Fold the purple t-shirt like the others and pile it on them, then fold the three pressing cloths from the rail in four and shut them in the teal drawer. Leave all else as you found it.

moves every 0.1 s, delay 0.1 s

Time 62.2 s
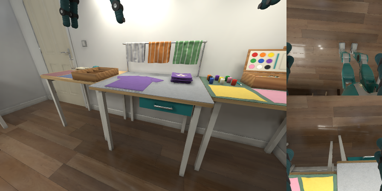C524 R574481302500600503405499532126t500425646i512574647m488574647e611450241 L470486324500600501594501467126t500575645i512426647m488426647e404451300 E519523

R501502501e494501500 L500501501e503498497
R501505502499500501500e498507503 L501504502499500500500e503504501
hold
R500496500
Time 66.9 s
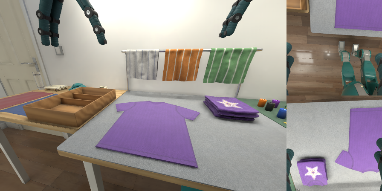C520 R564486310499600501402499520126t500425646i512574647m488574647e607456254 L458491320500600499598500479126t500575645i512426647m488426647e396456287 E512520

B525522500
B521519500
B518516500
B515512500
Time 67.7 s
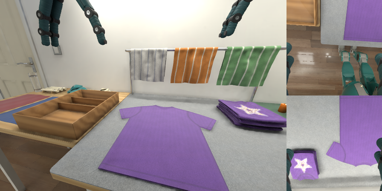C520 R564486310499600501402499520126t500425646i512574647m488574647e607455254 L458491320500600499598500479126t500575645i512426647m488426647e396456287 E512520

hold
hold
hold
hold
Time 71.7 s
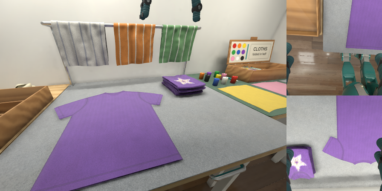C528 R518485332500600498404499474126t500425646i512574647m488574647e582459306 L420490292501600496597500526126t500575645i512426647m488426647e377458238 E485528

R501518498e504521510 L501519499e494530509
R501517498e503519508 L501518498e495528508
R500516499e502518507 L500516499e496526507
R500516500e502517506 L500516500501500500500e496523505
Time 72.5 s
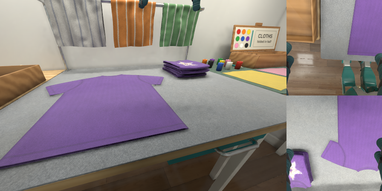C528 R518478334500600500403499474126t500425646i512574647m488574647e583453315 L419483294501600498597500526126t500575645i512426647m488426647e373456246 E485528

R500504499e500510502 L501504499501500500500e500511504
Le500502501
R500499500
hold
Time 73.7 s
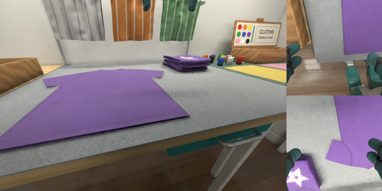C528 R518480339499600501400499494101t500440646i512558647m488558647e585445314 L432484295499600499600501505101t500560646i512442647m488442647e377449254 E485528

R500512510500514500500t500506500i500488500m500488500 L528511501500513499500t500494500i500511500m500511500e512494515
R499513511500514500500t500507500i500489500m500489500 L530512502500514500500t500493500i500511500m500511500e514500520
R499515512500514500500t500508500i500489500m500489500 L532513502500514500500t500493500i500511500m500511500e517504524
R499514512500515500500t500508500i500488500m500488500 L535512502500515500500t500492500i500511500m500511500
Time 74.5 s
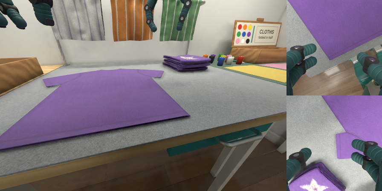C528 R518492349500600501408500539060t500457646i512535647m488535647e583449316 L460495296499600499592500461061t500543646i512465647m488465647e393452273 E485528

R499516514500518500500t500505499i500493499m500493499 L539515502500517500500t500498499i500505499m500505499
R500516514500517500500t500502500i500499500m500499500 L538515501500517499500t500488498i500511498m500511498
R500516513500517500500t500506499i500495499m500495499 L538514501501518499500t500496499i500502499m500502499
R499516513500517500500t500502500i500502500m500502500e495504502 L537514501501517500500t500487498i500506499m500506499
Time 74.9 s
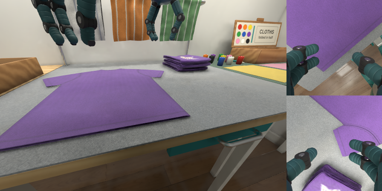C528 R517499355500600500421500562050t500464645i512531647m488531647e581453317 L477501296500600499578500438045t500534645i512472646m488472646e407456283 E485528

R499515513501517500500 L536514501500516500500t500502501i500494501m500494501
R500514513501516500500 L535513502500516500500i500495501m500495501
R500514512500515500500 L533512502500515499500
R499513511500514500500 L531512501500514499500
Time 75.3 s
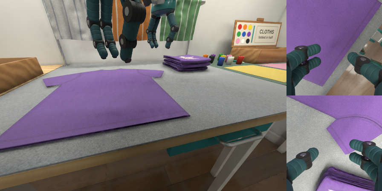C528 R517505361500600500439500579049t500466645i512532646m488532646e578455318 L493506297499600499561500421047t500532645i512469646m488468646e422459289 E485528

R499512510501513500500 L529511501501514500500
R500512509501513500500 L528510501501513500500
R500511509500512500500 L526510501500512500500
R499510509500511500500 L523509501500511499500
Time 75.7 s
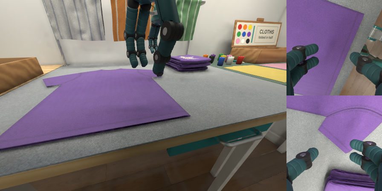C528 R517510365500600500456500590049t500466645i512532646m488532646e576457319 L505511298499600499543500410049t500534646i512467647m488467647e433462291 E485528

R499510509500511500500 L522508500500510499500
R500509508500510500500 L522508500500510500500
R500508507500509500500 L521508501501509500500
R500505504 L512505501501506500500
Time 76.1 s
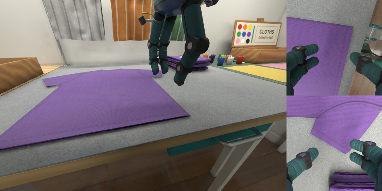C528 R517514369500600500471501596049t500466645i512532646m488532646e573460320 L515515298499600499529500404049t500534646i512467647m488467647e442463292 E485528

R500502501500502500500
L500500500
hold
R500501500
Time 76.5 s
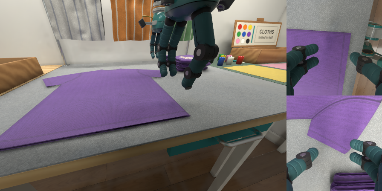C528 R517515369500600499474501597049t500466645i512532646m488532646e573460320 L517516298499600500525500403049t500534646i512467647m488467647e443463292 E485528

R500505500 L500505500
R500510500 L500511501
R500515500 L501516502
R500517500 L502518502
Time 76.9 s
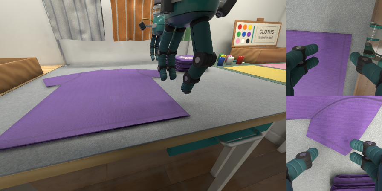C528 R517519369500600499474501597049t500466645i512532646m488532646e573462320 L517520298499600500525500403049t500534646i512467647m488467647e444466292 E485528

R500518500e500505500 L502519501
R500517500 L501519501
R500515500 L500517501
R500513500 L501513501
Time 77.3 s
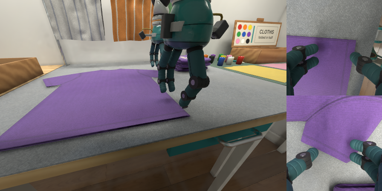C528 R517527369500600499474501597049t500466645i512532646m488532646e573465320 L518528299499600500525500403049t500534646i512467647m488467647e444470292 E485528

R500507500 L501507500
L500503500
hold
hold
R500502500 L500502500
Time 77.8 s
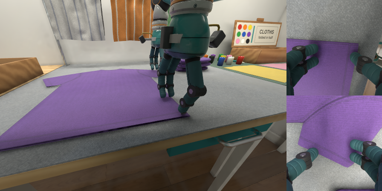C528 R517529369500600499474501597049t500466645i512532646m488532646e573466320 L518530299499600500525500403049t500534646i512467647m488467647e444471291 E485528

R500503500 L500503500
R500503500
hold
hold
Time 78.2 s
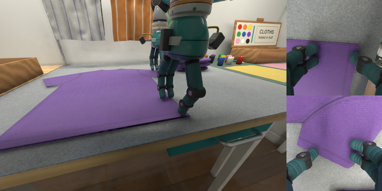C528 R517530369500600499474501597049t500466645i512532646m488532646e573466320 L518531299499600500525500403049t500534646i512467647m488467647e444472291 E485528

hold
R500501500 L500502500
R500502500 L500503500
R500502500
hold
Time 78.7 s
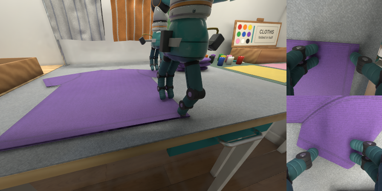C528 R517530369500600499474501597049t500466645i512532646m488532646e573466320 L518531299499600500525500403049t500534646i512467647m488467647e444472291 E485528

hold
R500502500 L500502500
R500503500 L500503500
hold
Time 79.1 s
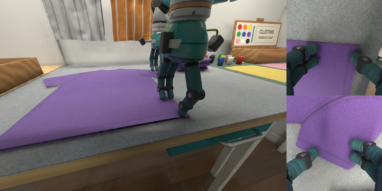C528 R517531369500600499474501597049t500466645i512532646m488532646e573467320 L518532299499600500525500403049t500534646i512467647m488467647e444472291 E485528

hold
hold
R500502500 L500502500
R500503500 L500503500
hold
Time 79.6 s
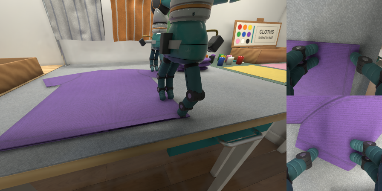C528 R517531369500600500474500597049t500466645i512532646m488532646e573467320 L518532299499600500525500403049t500534646i512467647m488467646e444472291 E485528

hold
hold
Lt500501499
R500502500i500501500m500501500
R500503500
Ri500502501m500501501
R500503500
Rm500502501 Lt500500501m500499501
Li500499500
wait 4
Ri500503501
hold
Rm500503501
hold
Lm500499500
Rt500505500i500496500m500495500 Lt500495500i500505500m500505500
Ri500495500
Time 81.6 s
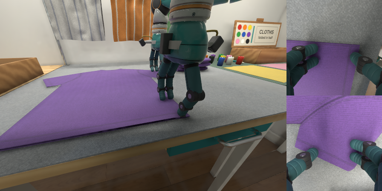C528 R517531369500600500474500597049t500466645i512533647m488533647e573467320 L518532299499600500525501403049t500534645i512467646m488467647e444472291 E485528

Rt500505500i500495500m500495500
Rt500505500i500495500m500494500 Lt500495500i500505500m500505500
Rt500505500i500495500 Lt500495500i500505500m500505500
Rt500505500i500495500m500494500 Lt500495500i500505500m500505500
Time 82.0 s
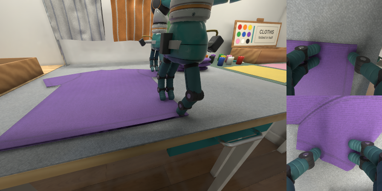C528 R517531370500600500474500597040t500472645i512529647m488529647e573467320 L518532299499600500525501403041t500529646i512472647m488469647e444472291 E485528

Rt500505500i500495500m500494500 Lt500495500i500505500m500505500
Rt500505500i500495500m500494500 Lt500495500i500505500m500505500
Rt500505500i500495500m500494500 Lt500495500i500505500m500505500
Rt500505500i500494500m500494500 Lt500495500i500505500m500506500
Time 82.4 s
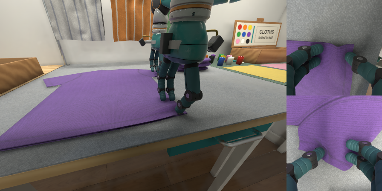C528 R517531370500600500474500597030t500477645i512525647m488525647e573467320 L518532299499600501525501403034t500524646i512476647m488471647e444472291 E485528

Rt500505500i500494500m500494500 Lt500495500i500506500
Rt500505500i500494500m500494500 Lt500494500i500506500m500506500
Rt500505500i500494500m500494500 Lt500494500i500506500m500506500
Rt500505500i500494500m500493500 Lt500494500i500507500m500506500
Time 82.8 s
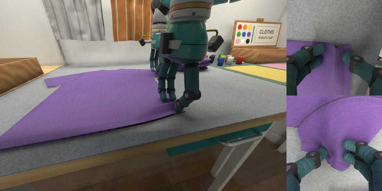C528 R517531370500600500474500597020t500483646i512520647m488520647e573467320 L518532299499600501525501403025t500519646i512480647m488474647e444472291 E485528

Rt500505500i500494500 Lt500494499i500507499m500506499
Rt500506500i500494500m500493500 Lt500494500i500508499m500506500
Rt500506499i500494499m500493499 Lt500494500i500508499m500506500
Rt500506499i500493499m500493499 Lt500495500m500506500
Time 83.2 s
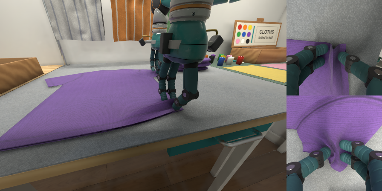C528 R517531370500600500474500597010t500488646i512515647m488515647e573467320 L518532299499600501526501403014t500513646i512484647m488478647e444472291 E485528

Rt500506499i500494499m500493499 Lt500494499i500507499m500507499
Rt500505500i500495500m500494500 Lt500494500i500507499m500507499
Rt500501500i500495500m500495500 Lt500495500i500507499m500507499
Ri500495500m500494500 Lt500495500i500502499
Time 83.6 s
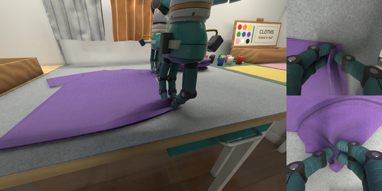C528 R517531369500600500474500597002t500491646i512509647m488510647e573467320 L518532299499600501526501403004t500507646i512488648m488483647e444472291 E485528

Rt500500499i500494500m500497499 Lt500494500m500505500
Ri500494499m500498499 Lt500498499m500505500
Ri500493499 L500503500499500500500m500506500
Rt500511495i500492496m500491496 Lt500493497i500506498m500505498
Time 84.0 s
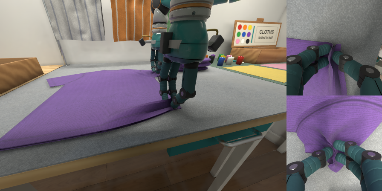C528 R517531370500600500474500597001t500489646i512506647m488509647e573467320 L518532299499600500525501403002t500505647i512487648m488485648e444472291 E485528

Rt500521489i500485492m500483492 Lt500482491i500514494m500513494
Rt500529483i500478487m500476488 Lt500473484i500521490m500520490
Rt500528483 Lt500471481i500524488m500523489
Ri500479488
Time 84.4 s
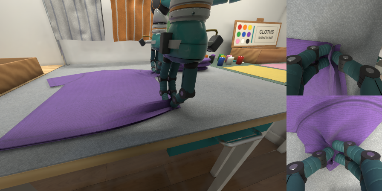C528 R517531369500600500474500597000t500491645i512505647m488505646e573467320 L518532299499600500525500403000t500503645i512487647m488487646e444472291 E485528

hold
Rm500480489
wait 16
R500497500501500499500 L500499499500500497500
R500491499502500499500 L499496499501500495500
R498486499502500499500 L498494499502500494500
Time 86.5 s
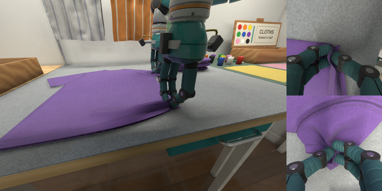C528 R517530369501600501474500597000t500492645i512504647m488505646e573466320 L518531299502600500526500403000t500503645i512488647m488487646e442473291 E485528

R497483500502500498500 L498492499502500493500
R495482499503500498500 L497492499501500493500
R493482498503500498500 L495491499502500492500
R491481497503500498500 L494490499502500492500
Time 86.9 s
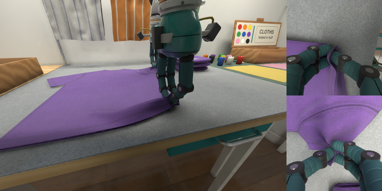C528 R515523369503600505474496597000t500492645i512504647m488505646e572462320 L517528299512599503525500403000t500503645i512488647m488487646e434473291 E485528

R488480496503500498500 L493490498502500491500
R485480496503500498500e489487501 L492490497502500490500
R482481495503500498500e484486502 L490490497503500490500
R478482494503500497500 L488491497503500490500
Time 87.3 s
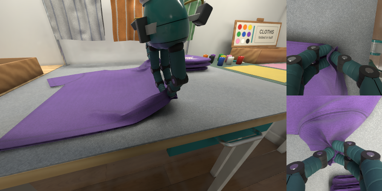C528 R509514367506599509474493596000t500492645i512504647m488505646e568457321 L514523298526596507526500403000t500502645i512488647m488487646e423475288 E485528

R477483494503501497500 L487492497502500489500
R475485493503501498500 L487493496502500489500
R475487493504500498500 L486493496503500490500
R475490493504500498500 L486494496503500490500
